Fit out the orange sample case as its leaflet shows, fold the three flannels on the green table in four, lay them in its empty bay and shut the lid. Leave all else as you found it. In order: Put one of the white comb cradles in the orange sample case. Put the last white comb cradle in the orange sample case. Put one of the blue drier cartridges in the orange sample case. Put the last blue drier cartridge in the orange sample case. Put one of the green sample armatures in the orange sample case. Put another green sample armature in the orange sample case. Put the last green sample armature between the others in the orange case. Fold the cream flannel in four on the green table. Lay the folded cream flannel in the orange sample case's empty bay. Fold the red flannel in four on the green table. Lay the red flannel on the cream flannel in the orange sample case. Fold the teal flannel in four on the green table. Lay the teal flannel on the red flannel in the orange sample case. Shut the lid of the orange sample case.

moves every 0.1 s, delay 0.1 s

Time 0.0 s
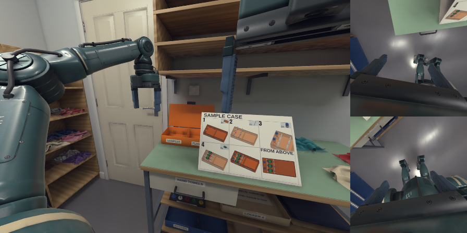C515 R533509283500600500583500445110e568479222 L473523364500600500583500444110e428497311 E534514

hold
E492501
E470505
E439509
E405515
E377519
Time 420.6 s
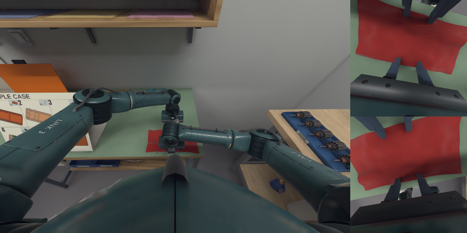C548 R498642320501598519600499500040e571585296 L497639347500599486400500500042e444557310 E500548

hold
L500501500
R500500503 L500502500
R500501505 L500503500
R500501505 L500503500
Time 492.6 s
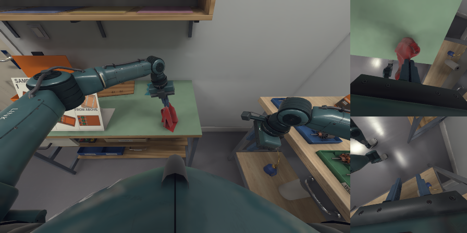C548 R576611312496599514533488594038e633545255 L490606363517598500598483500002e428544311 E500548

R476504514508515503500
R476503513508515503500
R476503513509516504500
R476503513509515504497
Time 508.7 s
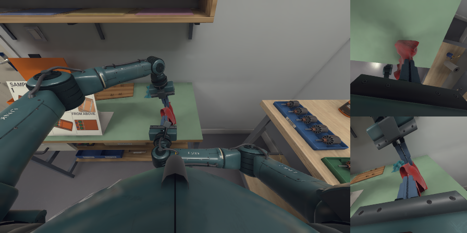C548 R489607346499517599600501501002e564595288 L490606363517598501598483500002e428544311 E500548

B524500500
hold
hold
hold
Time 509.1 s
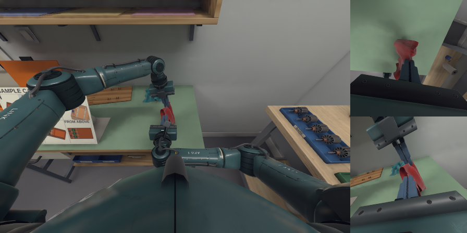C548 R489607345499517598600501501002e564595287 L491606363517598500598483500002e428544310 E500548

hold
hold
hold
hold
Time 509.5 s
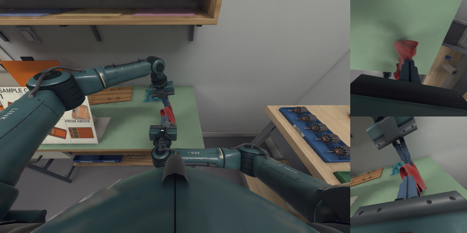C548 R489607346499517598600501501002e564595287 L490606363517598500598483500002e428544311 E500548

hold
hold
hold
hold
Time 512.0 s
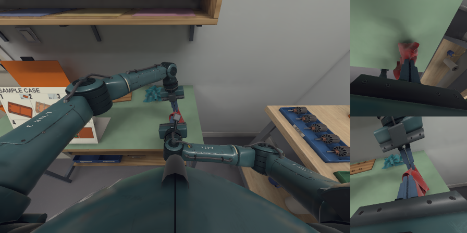C548 R498609345500532595600491503002e571593288 L500613362516598487599484502002e443550312 E500548

R484508500499498496500 L486508500
R484509499498498496500 L486508500499500499500
R485509499498498496500 L487508500
R486509500499498495500 L487508500
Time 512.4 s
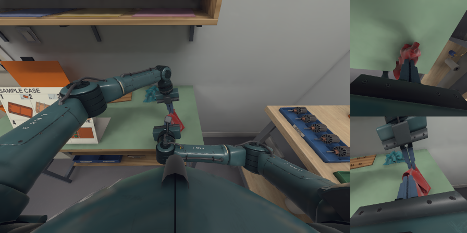C548 R491613345500534594599485505002e565594289 L495617362517598486599483502002e439552311 E500548

R486509500499498495500 L487508500500501499500
R487509500499498495500 L488508500501502499500e490500500
R486509500499498494500 L488507500501503499500
R487509500499498494500 L488507500
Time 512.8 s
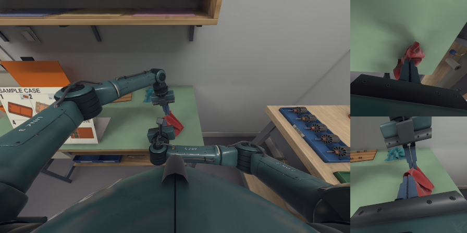C548 R485617345500535594597478508002e559594289 L490620362518597487598482500002e434553311 E500548

R486509500498498494500 L488508500500502499500
R487510500498497495500 L488508500500502499500
R488509500499497495500e488497502 L489507500500502499500
R492505499 L493505500
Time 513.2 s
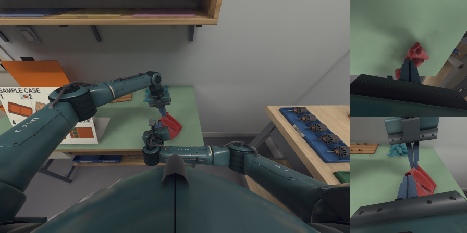C548 R480620345500537593595471512002e555594289 L485623362519597486598481497002e431554310 E500548

L498502500500501500500
R500500500
hold
hold
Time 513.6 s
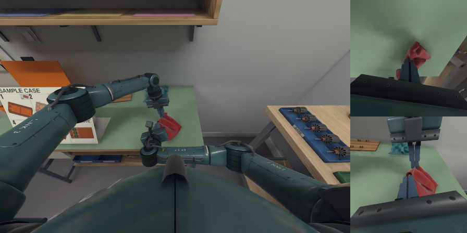C548 R478622345499537593594469513002e553593289 L484625362519597486598480496002e431555310 E500548

hold
L500500499
hold
R500500500500500499500
hold
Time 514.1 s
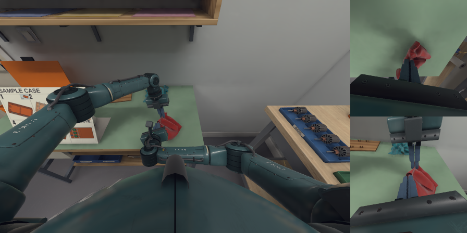C548 R478622345500537593594468513002e553593289 L484624361519597486598480496002e430555310 E500548

hold
R494505500499499498500 L495504500500501500500
R489510500499498495500 L490509500501502499500
R486513500498498494500 L487513500501503499500
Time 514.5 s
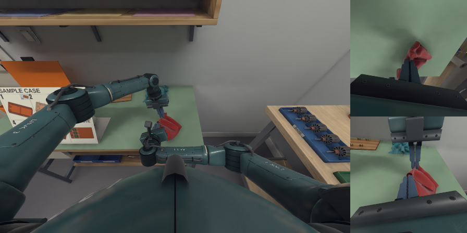C548 R476623345500538592593465514002e550593289 L482626361519597486598480494002e429556309 E500548

R486513500498497494500 L487513500501503499500
R486513499498497494500 L487512500500503500500
R487512499498497494500 L487511500500503500500
R489510500498498495500 L489511500501503500500
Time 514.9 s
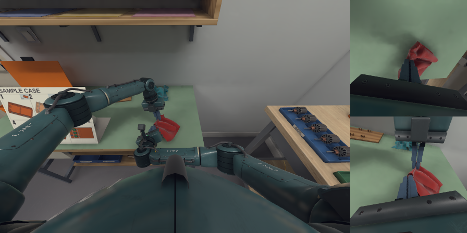C548 R470629345500540591589458519002e544593288 L476631361519597486597479490002e427558308 E500548

R492509500498498496500 L492510499
R493508499499498497500 L494510499500502501500
R494507500499498497500 L494509500500502501500
R494507500498498496500 L494509500
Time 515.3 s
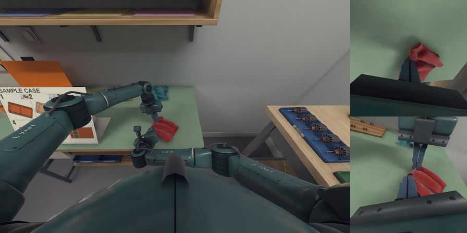C548 R467632345500542591586454522002e540593287 L473635361518597486597480486002e426560307 E500548

R494506500498498496500 L493509500500501500500
R496504500 L495506500500501500500
hold
hold
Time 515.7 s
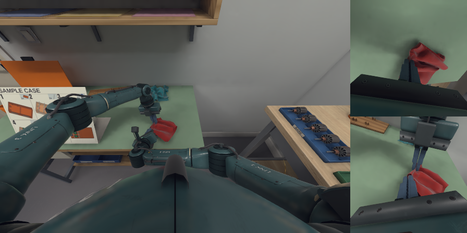C548 R466634345500544590584451524002e538593287 L471638361518597486597480485002e426562307 E500548

hold
L500500500
L500500500500500500510
L500500500501500500506
L500499500501500500507
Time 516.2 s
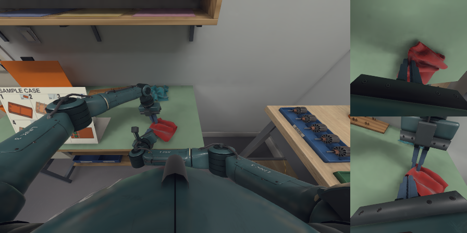C548 R466634345500544590584451524002e538593287 L471638361518598487597481485011e426562307 E500548

hold
L500499501501500500510
L500499501
L500498501501500501503
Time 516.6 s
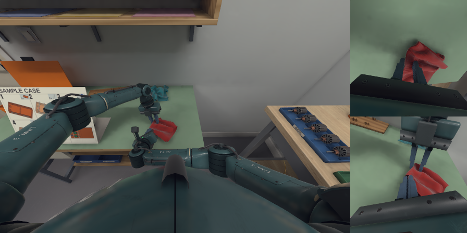C548 R466634345500544590584451524002e538593287 L471637361517598488597481485022e425561307 E500548

L500494502502501501500
L500490503503502502503
L500488504503502502500
L500488504503502502504
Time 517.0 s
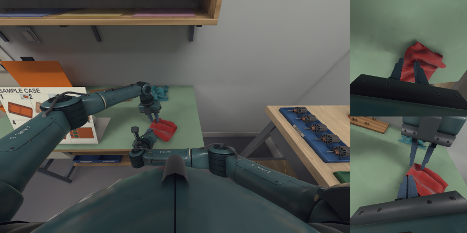C548 R466634345500544590584451524002e538593287 L471634362515598491597484482029e424559307 E500548

L500487504504501502500
L501488504504502503500
L502491509505503503500e503491503
L505494512506504504500e508491504
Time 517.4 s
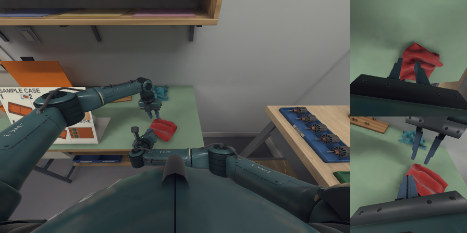C548 R466634345500544590584451524002e538593287 L472630364512599496597488479033e423557308 E500548

L505496514507504504500
L506496514508505504504
L505496514508505504500
L506496513507505504500
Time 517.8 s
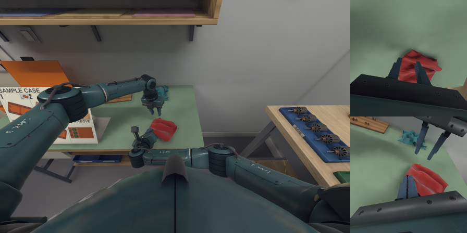C548 R466634345500544590584451524002e538593287 L474628370506600505596496472037e426554309 E500548

L504497508
L501499503502501501500
L500500501
hold
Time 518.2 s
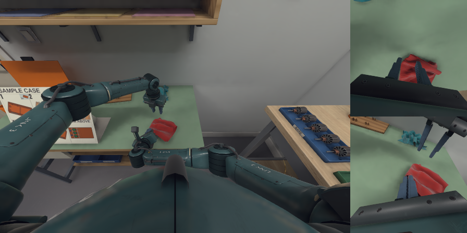C548 R466634345500544590584451524002e538593287 L475627373503599510595500469037e429553310 E500548

hold
hold
hold
L501507500500497500503
L502513500500494501506
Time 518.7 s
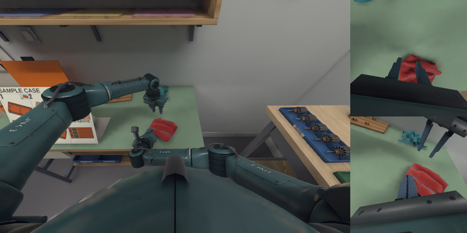C548 R466634345500544590584451524002e538593287 L475628373503599511595500470037e429553310 E500548

L502517501501493501500
L502516501501493501504
L502516500501494500500
L502515501501494500500
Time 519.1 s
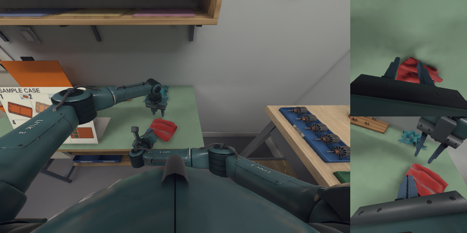C548 R466634345500544590584451524002e538593287 L476634373501599512598501479047e433557310 E500548

L501513500501495500500
L501509500
L500507500
L500507500500499500500
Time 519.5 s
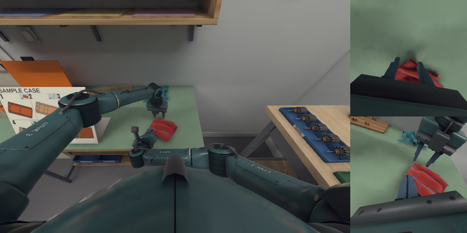C548 R466634345500544590584451524002e538593287 L476639373500599513599502484047e434560309 E500548

L500507499
L500507500501499500500
L500507500501499500500
L500507500501498500500
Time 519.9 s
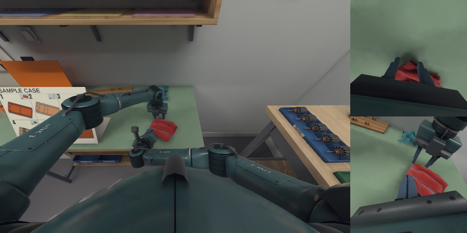C548 R466634345500544590584451524002e538593287 L476642373500599513599502485047e435561309 E500548

hold
hold
hold
L500500499500501500492
L500500499500501500484
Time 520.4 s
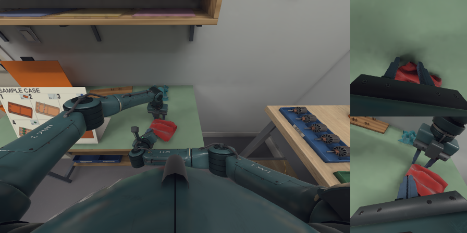C548 R466634345500544590584451524002e538593287 L476643373500599514599502487047e435562309 E500548

hold
L499501500500500500490
hold
L500501499500500500492
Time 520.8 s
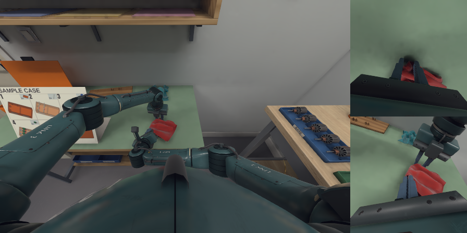C548 R466634345500544590584451524002e538593287 L476643373500599514599502486024e435562308 E500548

hold
hold
hold
L500500500500500500495
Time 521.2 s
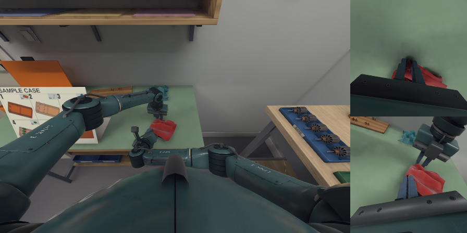C548 R466634345500544590584451524002e538593287 L476643373500599514599502486016e435562308 E500548

hold
L500500500500500500497
hold
L500500500500500500497
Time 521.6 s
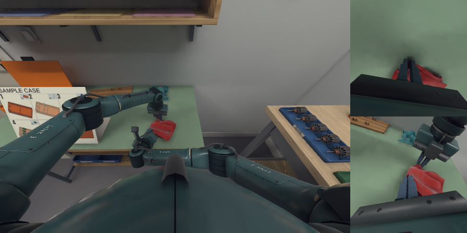C548 R466634345500544590584451524002e538593287 L476643373500599514599502486008e435562308 E500548

hold
L500500499
hold
hold
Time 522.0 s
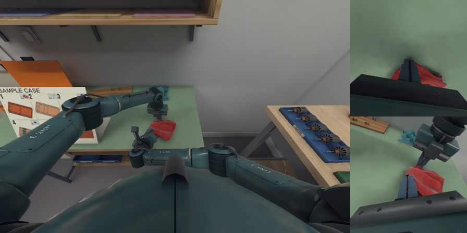C548 R466634345500544590584451524002e538593287 L476643372500599514599502486004e434562308 E500548

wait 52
R501499499500501501500 L500497501
R503497498500501502500 L499493502500499499500e497493502
R504496498501501503500e505499503 L498490502
R504497499501501503500 L498491502500499498500
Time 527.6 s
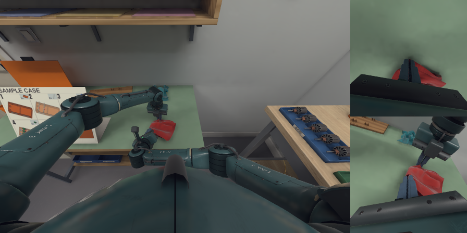C548 R467633345500544590585453523002e540593287 L476641373501599514599501487004e433560309 E500548

R504497499501502502500 L498491502
R504497498500502502500 L497492502500499499500
R503497498500501503500 L498491502500499499500
R504496498501501503500 L499491501500499498500
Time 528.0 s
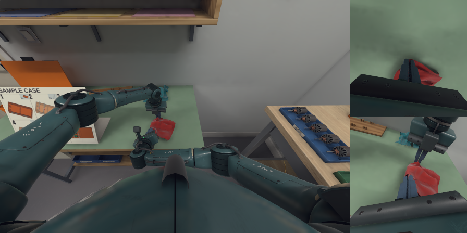C548 R468632344500543590587455521002e541593287 L475638373502599514599499488004e432559309 E500548

R507493499502502505500 L502488501500498498500
R510489499503504507500 L504486501500498498500
R511488499503504509500 L506485501500498498500
R511487499503504509500 L505485501500498498500
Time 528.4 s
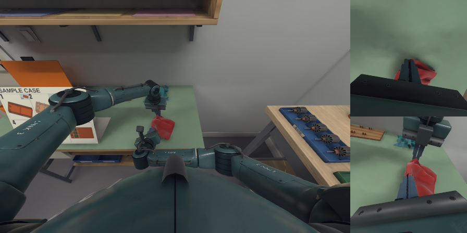C548 R471628344500540592591463516002e546594287 L476633374505599514599496490004e429556309 E500548

R511487499503504509500 L506485501500498498500
R511487499503504509500 L506485500500498498500
R511487499503504509500 L506485500500498498500
R512487500503504508500 L507485500500498498500
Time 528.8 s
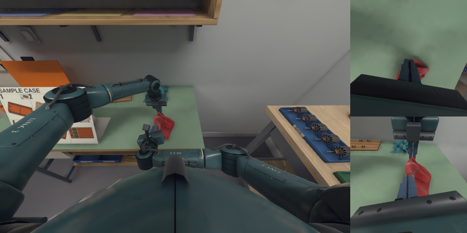C548 R476623343500537593596475510002e551595287 L478626374507599514600494493004e428553310 E500548

R514487499504503508500e514500502 L510485500499498498500
R516487499504502508500 L513485500499498498500
R517486500504502507500 L515486500
R517486500504503507500 L516486501500499499500
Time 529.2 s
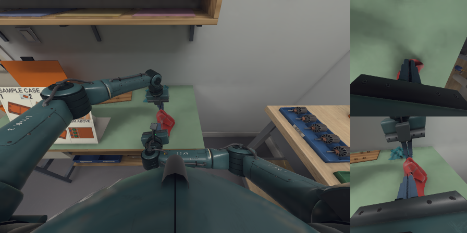C548 R481618343499532595599484506002e556595288 L482621374509599513600491496004e430551310 E500548

R517486500504503507500 L515486501500499498500
R517486500503502507500 L515486500500499498500e507491502
R517486499503502507500 L515486500
R517486499504502506500 L515486500500499499500
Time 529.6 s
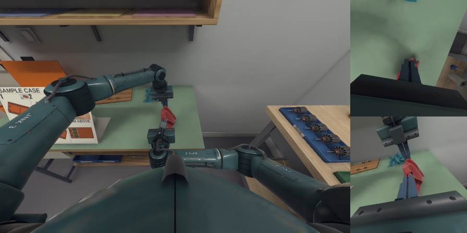C548 R488612343500528596600494502002e563596287 L488615374511598513599489497004e433549311 E500548

R517489500503502504500 L515488500
R516490500502501501500e515496502 L514490500500500499500
R515492500e515495503 L515491500500500499500
R515492500501500500500e515495502 L515491500
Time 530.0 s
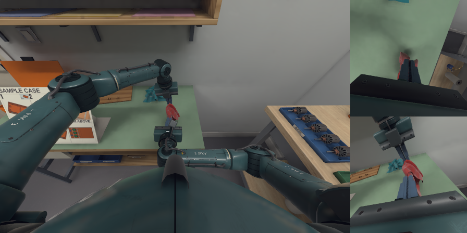C548 R496607343500523597600500500002e571594287 L495609374513598513599488498004e438546312 E500548

R515491500502500500500 L515491500
R514490500 L515491500500500499500
R515491500 L515492500
R514492500501500500500 L514493500
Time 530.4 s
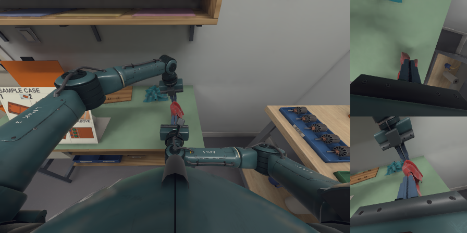C548 R502603343500522598600500500002e577593287 L502605374514598513599486498004e443544313 E500548

R509495500 L509495500
hold
hold
L500500500
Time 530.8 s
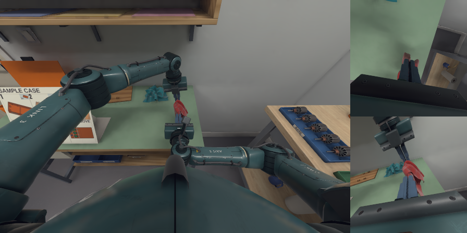C548 R505601343500521598600500500002e580592287 L505604374514598513599487498004e445544313 E500548

hold
hold
R500500499
hold
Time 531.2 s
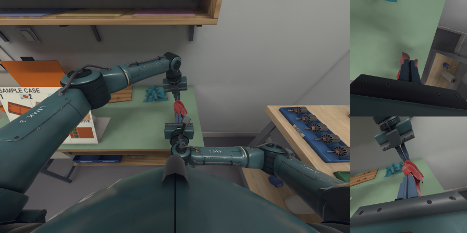C548 R505601343500521598600500500002e580592287 L505604374514598513599486498004e445544313 E500548

R500500499
hold
hold
hold
